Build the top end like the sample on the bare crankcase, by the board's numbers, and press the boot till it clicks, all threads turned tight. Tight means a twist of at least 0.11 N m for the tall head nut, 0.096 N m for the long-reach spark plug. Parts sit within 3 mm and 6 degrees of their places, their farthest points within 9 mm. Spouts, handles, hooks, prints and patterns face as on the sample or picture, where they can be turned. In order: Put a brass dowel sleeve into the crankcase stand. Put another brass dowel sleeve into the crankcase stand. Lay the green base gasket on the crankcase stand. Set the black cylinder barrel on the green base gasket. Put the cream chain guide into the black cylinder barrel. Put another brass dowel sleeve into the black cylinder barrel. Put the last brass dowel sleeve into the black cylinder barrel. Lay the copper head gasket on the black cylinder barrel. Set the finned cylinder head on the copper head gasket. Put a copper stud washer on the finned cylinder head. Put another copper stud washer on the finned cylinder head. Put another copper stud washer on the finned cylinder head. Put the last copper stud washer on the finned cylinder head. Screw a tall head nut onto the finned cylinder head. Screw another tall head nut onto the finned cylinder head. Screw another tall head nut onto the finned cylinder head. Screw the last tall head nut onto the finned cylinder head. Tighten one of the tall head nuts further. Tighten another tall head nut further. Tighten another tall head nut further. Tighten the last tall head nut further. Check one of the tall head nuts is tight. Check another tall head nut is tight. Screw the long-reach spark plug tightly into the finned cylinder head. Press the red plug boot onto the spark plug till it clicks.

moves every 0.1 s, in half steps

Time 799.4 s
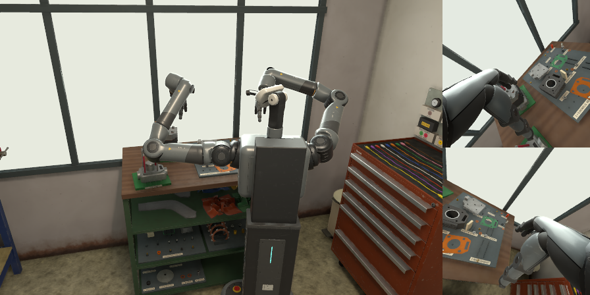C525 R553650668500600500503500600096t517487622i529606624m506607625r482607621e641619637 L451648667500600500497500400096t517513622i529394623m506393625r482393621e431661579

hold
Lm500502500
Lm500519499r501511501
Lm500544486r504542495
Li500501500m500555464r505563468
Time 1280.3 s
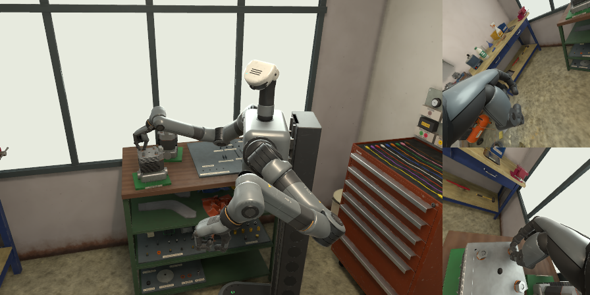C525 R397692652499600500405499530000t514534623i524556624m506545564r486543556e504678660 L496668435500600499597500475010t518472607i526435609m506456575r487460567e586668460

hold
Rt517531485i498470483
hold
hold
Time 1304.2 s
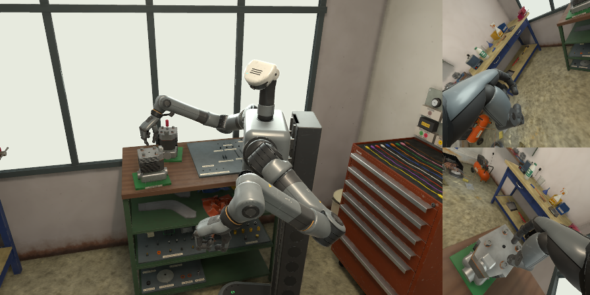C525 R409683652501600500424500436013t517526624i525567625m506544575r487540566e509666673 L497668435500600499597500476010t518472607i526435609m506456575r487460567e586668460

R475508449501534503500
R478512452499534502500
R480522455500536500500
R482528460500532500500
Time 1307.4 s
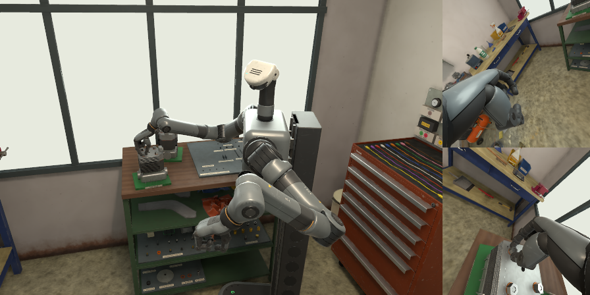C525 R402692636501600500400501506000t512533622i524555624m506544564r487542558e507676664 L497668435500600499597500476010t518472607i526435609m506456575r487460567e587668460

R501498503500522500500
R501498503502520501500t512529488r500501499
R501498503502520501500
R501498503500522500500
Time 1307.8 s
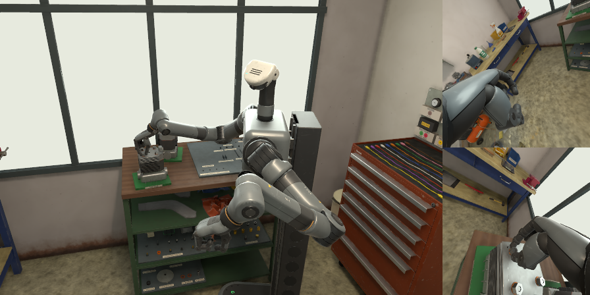C525 R402692636500600500402500521000t511534622i524554624m506545563r486543556e506677663 L497668435500600499597500476010t518472607i526435609m506456575r487460567e587668460

R502498505500522500500t514530487i498472484
R502498505500520500500
R502498505500522500500
R503496503500522500500
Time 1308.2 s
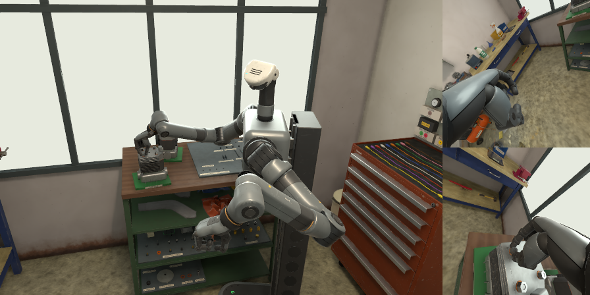C525 R402692636500600500407500536000t510534622i524554624m506545563r486543556e504678660 L496668435500600499597500476010t518472607i526435609m506456575r487460567e586668460

R503496503500522500500
R502498505502522501500t517529487
R503496503503522499500
Rt519530487
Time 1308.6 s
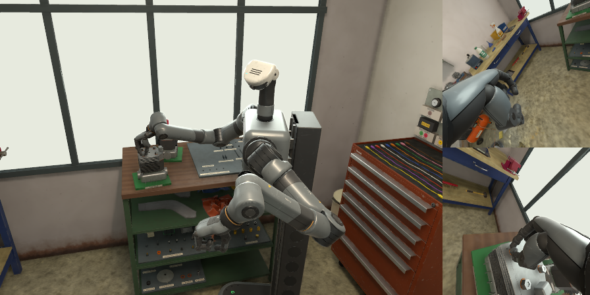C525 R402692636500600500413500550000t509535622i524554624m506545563r486543556e502678658 L496668435500600499597500476010t518472607i526435609m506456575r487460567e586668460

R502496505500506500500
hold
hold
R502498501500500500500t520530486
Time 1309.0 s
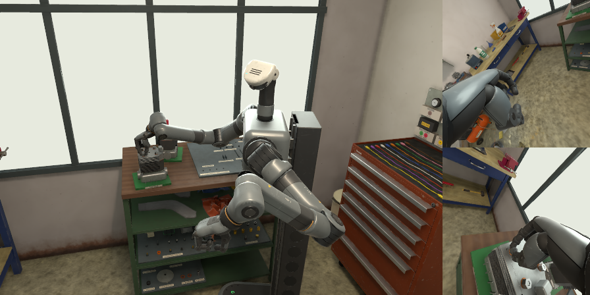C525 R402692636500600500414500551000t509534622i524554624m506545563r486543556e502678658 L496668435500600499597500476010t518472607i526435609m506456575r487460567e586668460

hold
hold
hold
R500500500500500500500
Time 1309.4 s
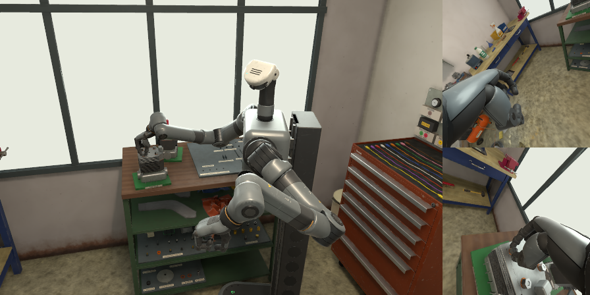C525 R403692636500600500414500551000t511534622i524554624m506545563r486543556e502678658 L496668435500600499597500475010t518472607i526435609m506456575r487460567e586668460

Rt520531485i498471483
hold
hold
R502498501501496498500t515523491i499479489
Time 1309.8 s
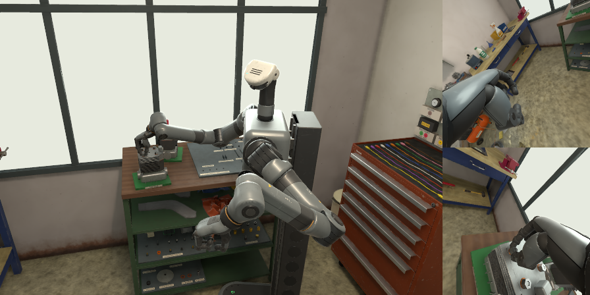C525 R403692637500600500413500550000t512533622i524554624m506545563r486543556e502678658 L497668435500600499597500475010t518472607i526435609m506456575r487460567e586668460

R501496503501490498500t504507499i499494498
R501496503500490500500t499500500i500501500
R501496503500492500500t499499500
R502498501500494500500t500499499i500501499
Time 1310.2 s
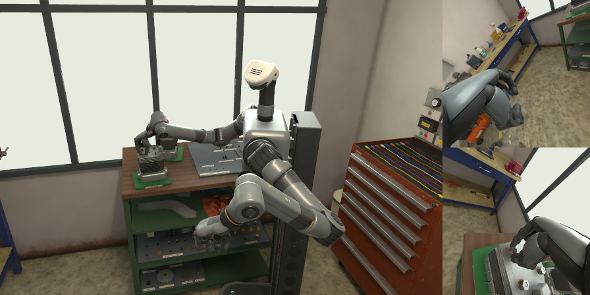C525 R403692637500600500410500544003t511532623i524557625m506545563r486543556e503678659 L497668435500600499597500476010t518472607i526435609m506456575r487460567e586668460

R502498501t500498499i500501499
R502496501t502494500i501507500m500499502r500499502
R500492500t504492501i501511500m500499506r500498506
R500488500t504495501i501510500m500498507r500497507
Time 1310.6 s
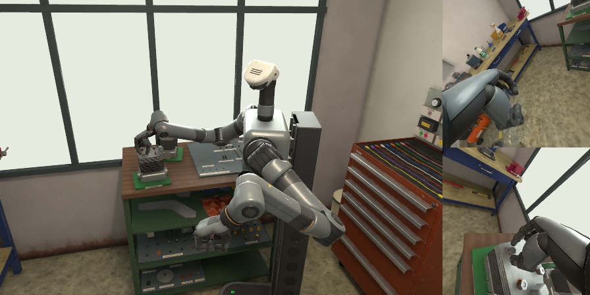C525 R403691637500600500409500542011t513527622i525564625m506544566r487542559e503678659 L497668435500600499597500476010t518472607i526435609m506456575r487460567e586668460

R502482501t503498501i500505500m500499507r500498506
R507476504t502500501i500500501m500500506r500500505
R518470515500502500500r500500503
R546470539500504500500i500499500
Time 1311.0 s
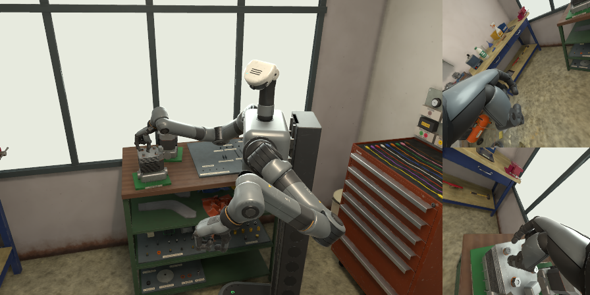C525 R405686638500600500410500543015t516524624i525568625m506543574r487540566e503677660 L496668435500600499597500476010t518472607i526435609m506456575r487460567e586668460

R573474559500506500500r500500501
R593482574500510500500t501500500
R601492581501514498500
R602500584501516498500m500500501
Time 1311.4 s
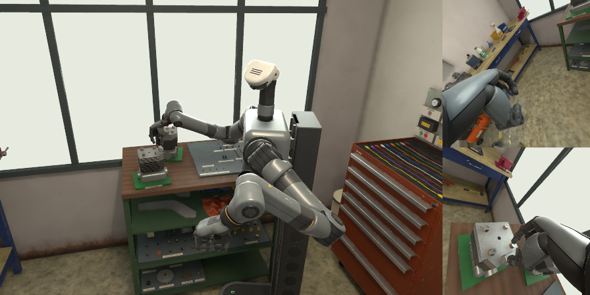C525 R423682653500600500413500549014t517525624i525568625m506544574r487540567e519679668 L497668435500600499597500475010t518472607i526435609m506456575r487460567e586668460

R603504582501516498500
R601508581501514498500
R601510581501514498500
R602512584501516498500
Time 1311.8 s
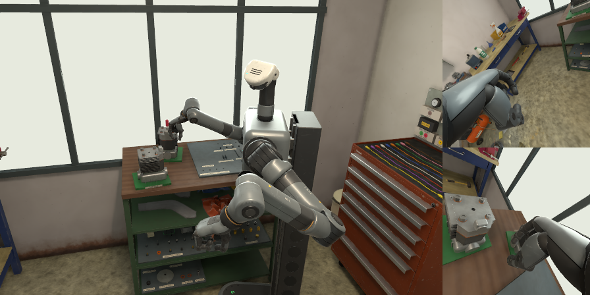C525 R445684671500600500419500559014t517525624i525568625m506544575r487540567e542682671 L497668435500600499597500475010t518472607i526435609m506456575r487460567e586668460

R602514584501516498500
R602516584501516498500
R601518581501514498500e594504471
R601518581501514498500e588502467
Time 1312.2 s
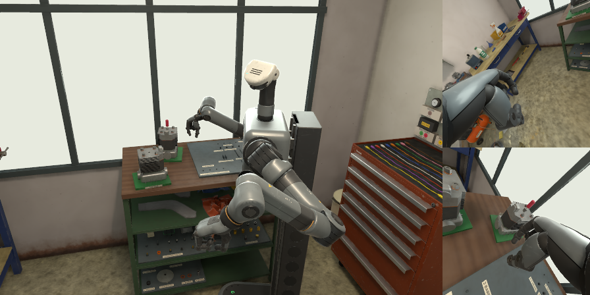C525 R464686687500600500425500566014t517525624i525568625m506544575r487540567e563684666 L497668435500600499597500476010t518472607i526435609m506456575r487460567e586668460

R601518581501516498500e579502461
R603518582500516500500
R601520581500516500500
R601520581501516498500
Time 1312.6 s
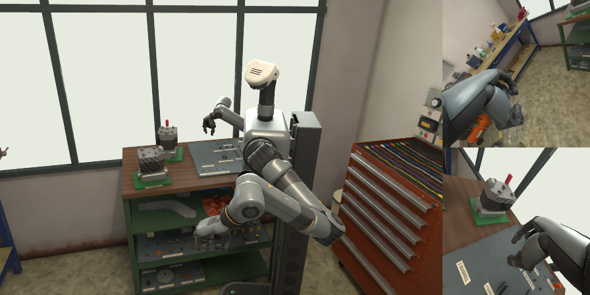C525 R489691707500600499434500575014t517525624i525568625m506544575r487540567e579685657 L497668435500600499597500476010t518472607i526435609m506456575r487460567e586668460

R599520581501514498500
R601522581501514498500
R601522581501516498500
R599524581501516498500
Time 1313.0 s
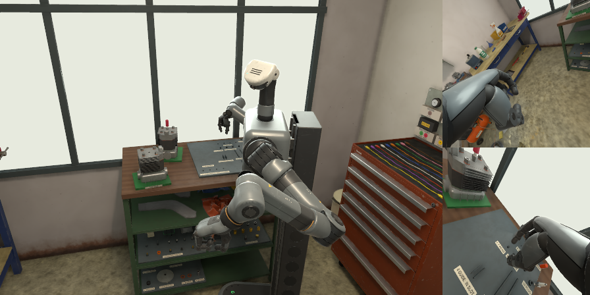C525 R508695722500600499442501581014t517525624i525568625m506544575r487540567e587684651 L497668435500600499597500476010t518472607i526435609m506456575r487460567e586668460

R597524580502514501500
R597528580502514501500
R598530578501516498500
R600534579501516498500
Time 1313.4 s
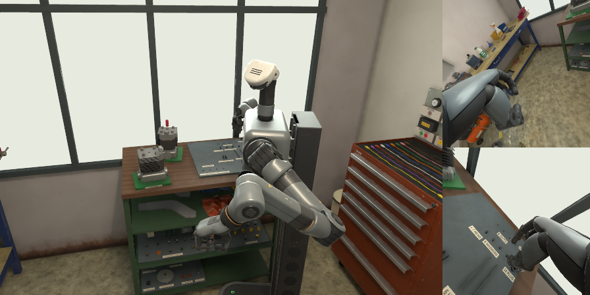C525 R532702741500600499452501588014t517525624i525568625m506544575r487540567e590682650 L497668435500600499597500476010t518472607i526435609m506456575r487460567e586668460

R594538577502514501500
R583542567502510501500
R566544554501508498500
R541538535
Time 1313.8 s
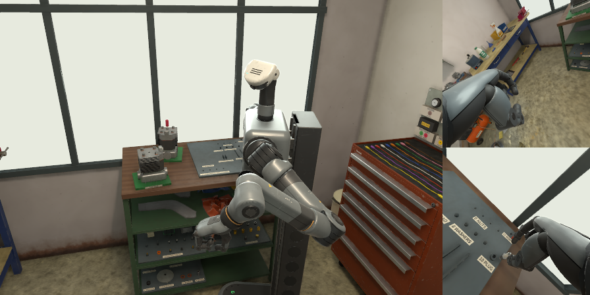C525 R550711756500600499460501592014t517525624i525568625m506544575r487540567e590680652 L497668435500600499597500475010t518472607i526435609m506456575r487460567e586668460

R516526514
R505516504
R502508501
hold
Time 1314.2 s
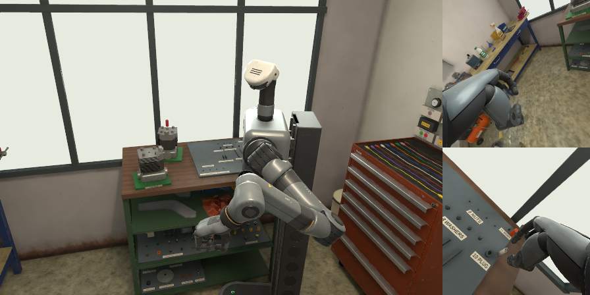C525 R553715758500600499460501592014t517525624i525568625m506544575r487540567e590680653 L497668435500600499597500476010t518472607i526435609m506456575r487460567e586668460

hold
hold
R493514502500486500500t500501500i500499500
R489528502500474500500
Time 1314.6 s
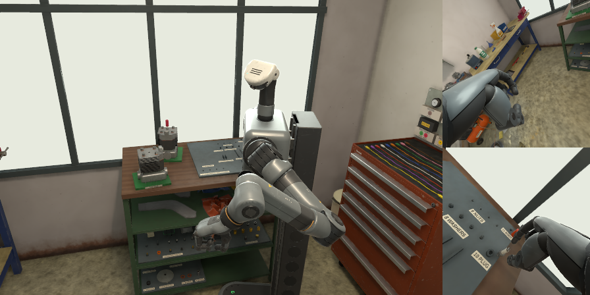C525 R552716758501600500457501590014t517525624i525567625m506544575r487540567e589680653 L497668435500600499597500476010t518472607i526435609m506456575r487460567e586668460

R490536503500476500500
R493540502500486500500t500501500
R496538501
R501534498
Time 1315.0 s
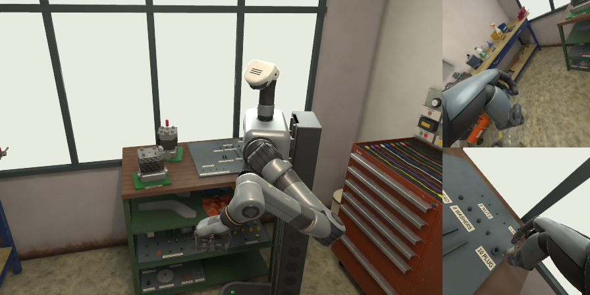C525 R550725759501600500447501585013t517526624i525567625m506544575r487540567e588681654 L497668435500600499597500476010t518472607i526435609m506456575r487460567e586668460

R501526498
R500518500
R500510500
R500506500500498500500
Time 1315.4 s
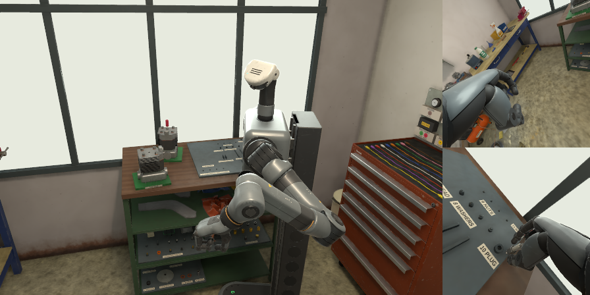C525 R551729759500600500447500585013t517526624i525567625m506544575r487540567e587682653 L497668435500600499597500476010t518472607i526435609m506456575r487460567e586668460

hold
hold
R500498500
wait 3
Rt500506500i500495500
hold
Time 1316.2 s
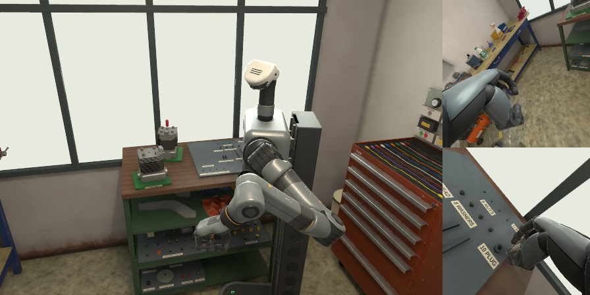C525 R551729759500600500446500584011t517527624i525566625m506544575r487540567e587682653 L497668435500600499597500476010t518472607i526435609m506456575r487460567e586668460

Ri500495500
Rt500505500i500495500
Rt500505500i500495500
Rt500502499i500498499
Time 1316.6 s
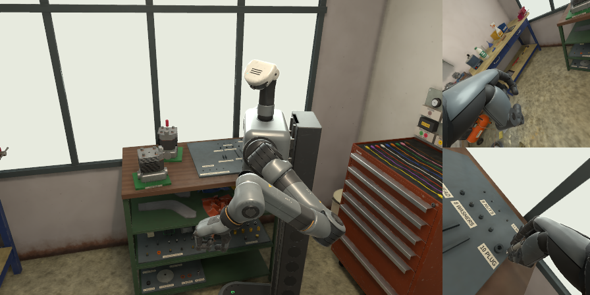C525 R551729759500600500446500584004t517532624i525561625m506544575r487540567e587682653 L497668435500600499597500476010t518472607i526435609m506456575r487460567e586668460

R500498500t501505498i500495498m500500498r500500499
R500496500t501509497i499491497m500500497r500500497
R500488500t501511497i499490497
R500482500m500500497r500500497
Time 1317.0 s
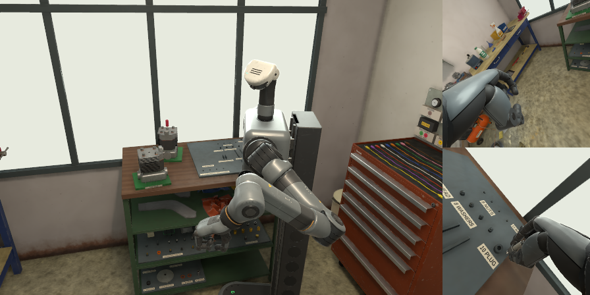C525 R551728759501600500446500584002t516533623i525560625m506544573r487540564e588681653 L497668435500600499597500476010t518472607i526435609m506456575r487460567e586668460

R500478500t502511497i499490496m500500497r500500497
R498474499t503511497m500500497r500500497
R492472493m500500497r500500497
R480470485
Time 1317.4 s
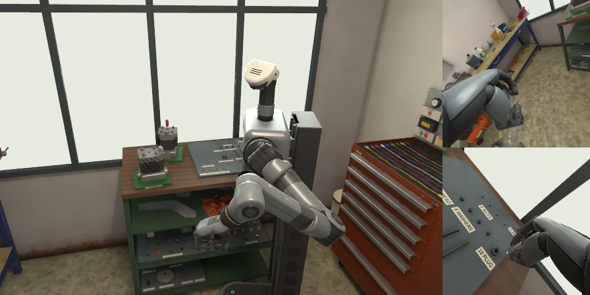C525 R550722758500600500446500584001t515533623i525559624m506544569r487540561e589680653 L497668435500600499597500476010t518472607i526435609m506456575r487460567e586668460

R455464465499494502500t504511497m500500497r500501497
R432456447500488500500
R415454433500484500500m500500497r500501498
R406456428498480499500
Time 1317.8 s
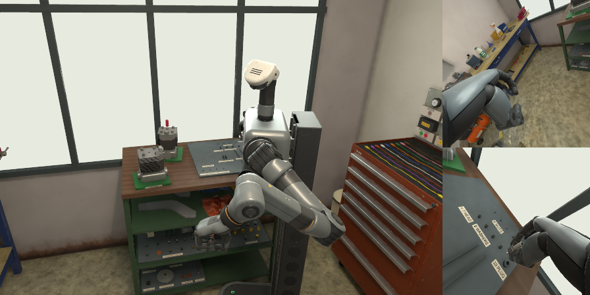C525 R537714748500600500440500580002t516533624i525559624m506544566r487541558e590681650 L497668435500600499597500476010t518472607i526435609m506456575r487460567e586668460

R405458427498476499500i499490497m500501498r500501499
R404462429497474501500
R402464428497476501500
R401462426498476499500
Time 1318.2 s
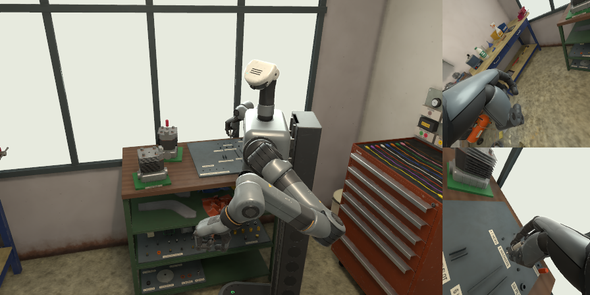C525 R516705732501600500427501568002t516533623i525560625m506545564r486542557e589682651 L497668435500600499597500476010t518472607i526435609m506456575r487460567e587668460

R403464426500476500500
R401464424499476502500e480496529
R401464424497476501500
R403466426498476499500
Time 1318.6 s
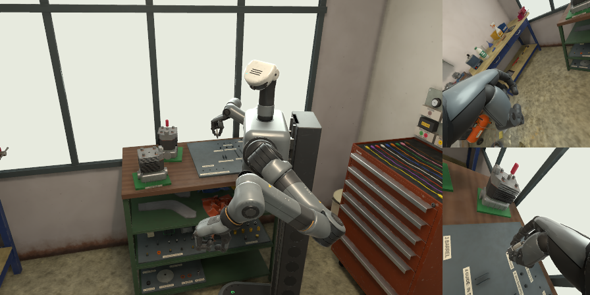C525 R495697715501600500416501554002t516533623i525560625m506545564r486542557e584681657 L497668435500600499597500476010t518472607i526435609m506456575r487460567e586668460

R401466426498476499500
R401466424498476499500
R403468426499476502500
R401468424499476502500
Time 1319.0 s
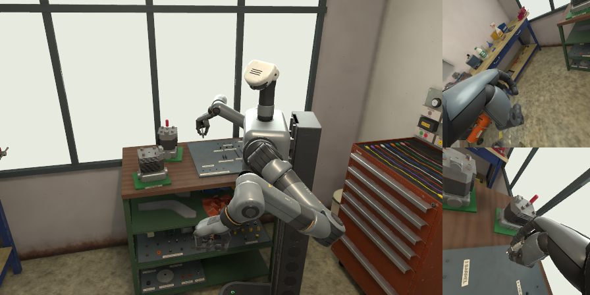C525 R474690699502600500407502538002t516533623i525560625m506545564r486542557e573680666 L497668435500600499597500476010t518472607i526435609m506456575r487460567e586668460

R401468424500476500500
R401470424498476499500
R399472425497476501500
R399474423499476502500
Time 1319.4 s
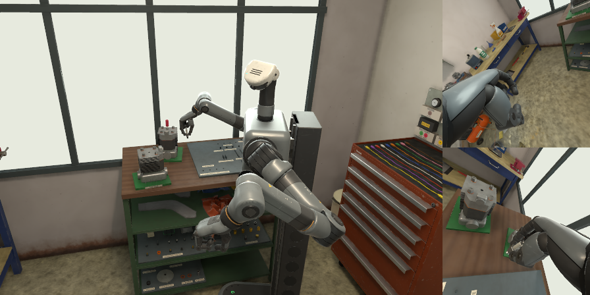C525 R452683683502600499402502520002t516533623i525560625m506545564r486542557e555675676 L497668435500600499597500476010t518472607i526435609m506456575r487460567e586668460

R401476424500476500500
R399476423499476502500
R399480423499476502500
R398486423497476501500
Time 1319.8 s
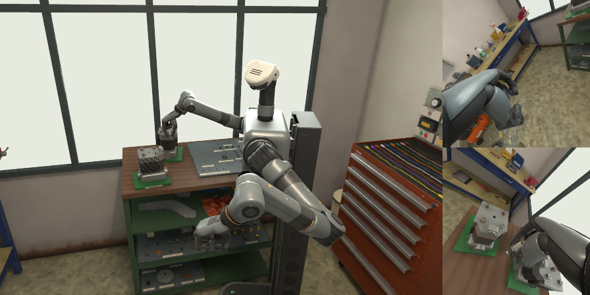C525 R434679668503600501400503505002t516533623i525560625m506545564r486542557e534669680 L497668435500600499597500476010t518472607i526435609m506456575r487460567e586668460

R398494423497476501500
R401506424499478502500
R420526437499486502500
R443540455499492502500
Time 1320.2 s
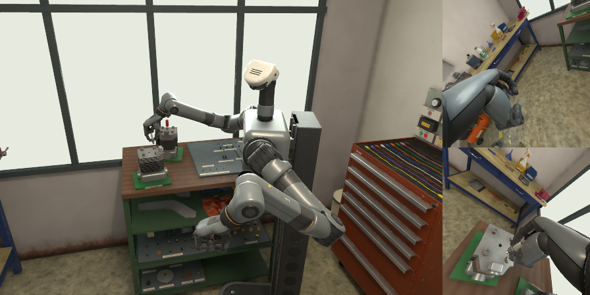C525 R413678652503600501401504489002t516533623i525560625m506545564r486542557e514666675 L496668435500600499597500476010t518472607i526435609m506456575r487460567e586668460

R470542475499494502500
R491532490
R500520500
R502510501
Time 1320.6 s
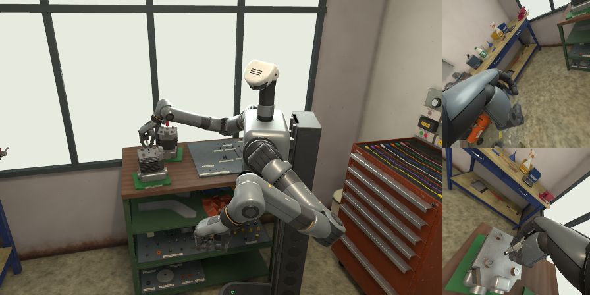C525 R407686648503600501401503485002t516533623i525560625m506545564r486542557e512669673 L497668435500600499597500476010t518472607i526435609m506456575r487460567e586668460

hold
hold
hold
hold
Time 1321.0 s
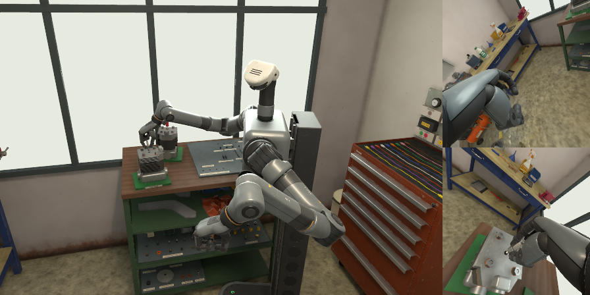C525 R407687648503600501401503486002t516533623i525560625m506545564r486542557e512669673 L497668435500600499597500476010t518472607i526435609m506456575r487460567e586668460

R500502500497500503500t505515495i499485494
R499504502492500510500t505517494i499483493
R501508503492500512500
R501508503
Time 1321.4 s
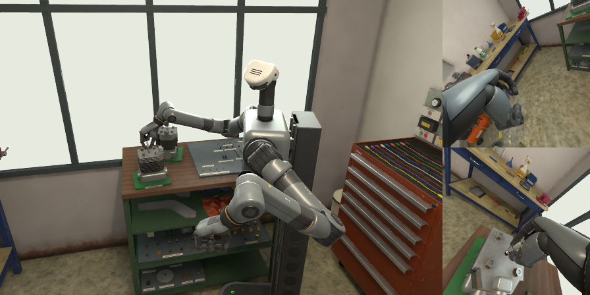C525 R407688648497600496401496486002t517534623i525559625m506545564r486542557e515671673 L497668435500600499597500475010t518472607i526435609m506456575r487460567e586668460

R500508500m500500499
R500510500t504517495
R500512500
R500514500
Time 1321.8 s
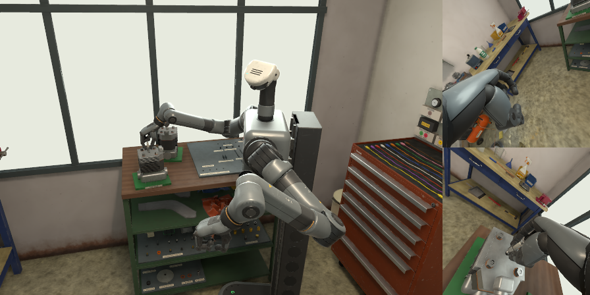C525 R407689648496600496401495486002t517534624i525559625m506545563r486542557e516672673 L497668435500600499597500475010t518472607i526435609m506456575r487460567e586668460

R499500502500500500500
hold
R497502501
hold
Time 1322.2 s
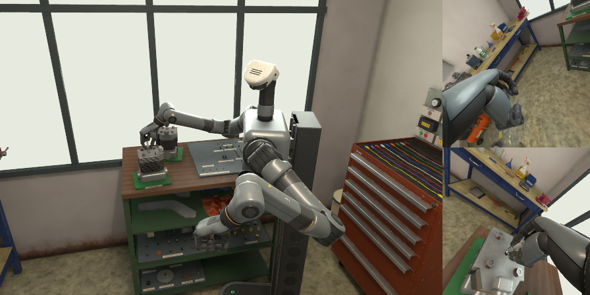C525 R407689648496600496401495486002t517534624i525559625m506545563r486542557e516672673 L497668435500600499597500476010t518472607i526435609m506456575r487460567e586668460

hold
hold
hold
R500496500501500498500
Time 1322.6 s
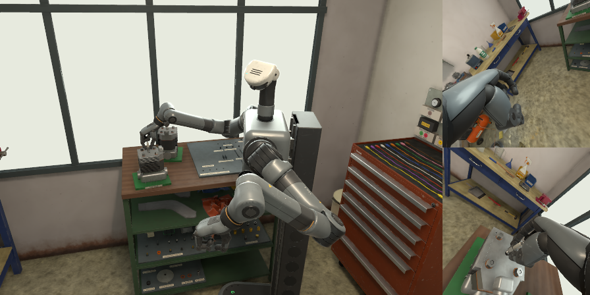C525 R407689648496600496401496486002t517534624i525559625m506545563r486542557e516672673 L497668435500600499597500476010t518472607i526435609m506456575r487460567e586668460

R500492500
R500492500
R500494500
hold
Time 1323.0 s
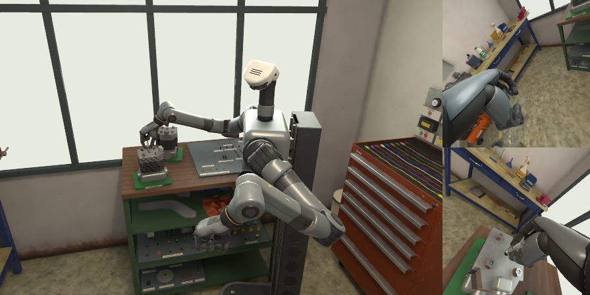C525 R407687648497600497401496486002t517534624i525559625m506545563r486542557e515671673 L497668435500600499597500476010t518472607i526435609m506456575r487460567e586668460

hold
hold
R502500501501500503500
R506502500502500505500
R507504498504500508500
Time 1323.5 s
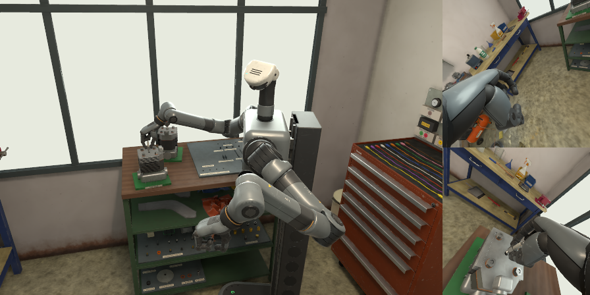C525 R408688648494600498401494486002t517534624i525559625m506545563r486542557e516672673 L497668435500600499597500476010t518472607i526435609m506456575r487460567e586668460

R504506499
R503508499
R500510500
R500510500
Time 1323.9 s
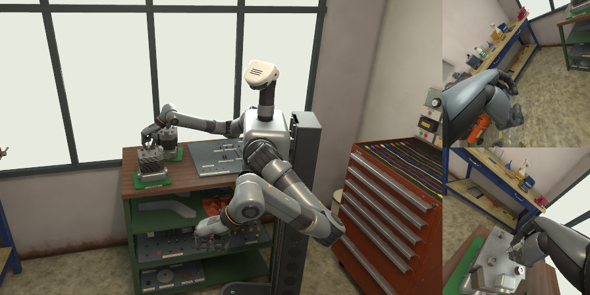C525 R408689648493600499401493486002t517534624i525559625m506545563r486542557e518673673 L497668435500600499597500476010t518472607i526435609m506456575r487460567e586668460

R500510500
R500508500
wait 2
Rt502509497i499491497
R500500500t500499500i500499500
R500498500i500501500
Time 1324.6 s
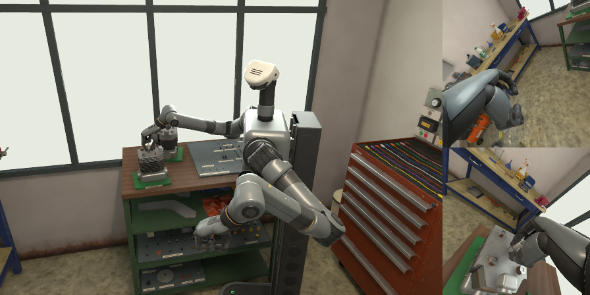C525 R408691648493600499401493486003t516533624i525560625m506545563r486542557e518673673 L497668435500600499597500476010t518472607i526435609m506456575r487460567e586668460

R499500502497500497500t500499500i500501500
R496500505485500488500t500498500i500502500
R496502505471500480500t500497500i500502500
R499504496464500475500i500503500
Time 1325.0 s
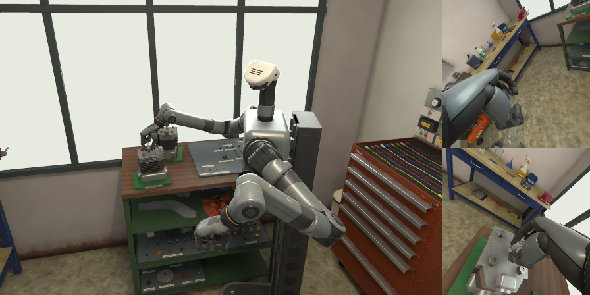C525 R408690648498600491401497486006t516531624i525562625m506545563r486542557e515672672 L497668435500600499597500476010t518472607i526435609m506456575r487460567e586668460

R506504489466498476500t500497500i500502500m500499503r500499502
R514500503478498484500t501499500i500501500m500499507r500499505
R517498525491500495500m500498507r500498506
R501500540m500500506r500499506
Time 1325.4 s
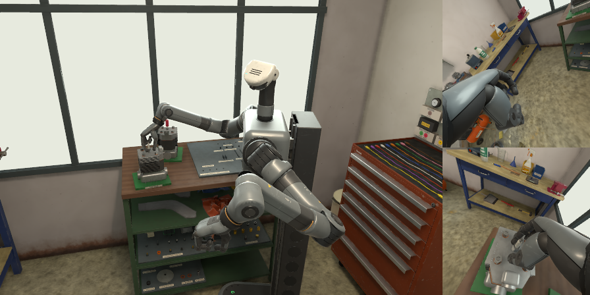C525 R410691647512595471402508484011t517528624i525568626m506543569r487541561e514672672 L496668435500600499597500476010t518472607i526435609m506456575r487460567e586668460

R480502546m500501504
R466502526i499493499m500501503
R465500497i500496499r500500501
R481500468i500499500m500500501r500500501
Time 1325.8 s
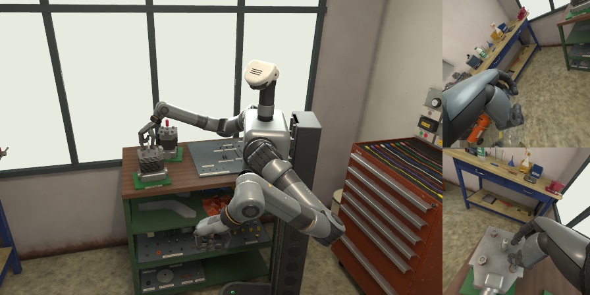C525 R404691653513595471402508484008t517528624i525563625m506544573r487540565e508669670 L497668435500600499597500475010t518472607i526435609m506456575r487460567e586668460

R502498452i500502500m500500501r500500501
R524498460r500500501
R539500471i500501500
R534500499t506503500
